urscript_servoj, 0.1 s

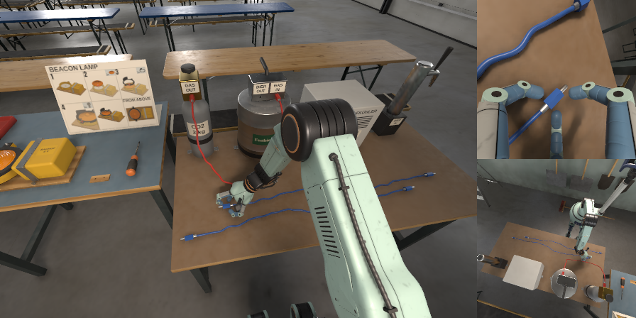R joints -2 48 102 69 41 -90, 467 176 15, 2 62 -79, 86 39 33, 42, tips 0 -30 133, 25 14 133, -25 15 133. Torso joints 248. Base. Head -10 48. Camera 52 196 755, 66 -12 -74, -17 -98 0
servoj([-0.0424, 0.8392, 1.7817, 1.2042, 0.7104, -1.5621])
rq_move(179)
set_thumb([0.000, -0.030, 0.133])
set_index([0.025, 0.014, 0.133])
set_middle([-0.025, 0.015, 0.133])
set_torso([0.248])
set_base([0.000, 0.000, 0.0000])
set_head([-0.1749, 0.8367])

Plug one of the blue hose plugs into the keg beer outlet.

servoj([-0.0424, 0.8416, 1.7805, 1.2055, 0.7100, -1.5639])
rq_move(189)
set_thumb([0.000, -0.025, 0.133])
set_index([0.022, 0.013, 0.133])
set_middle([-0.022, 0.013, 0.133])
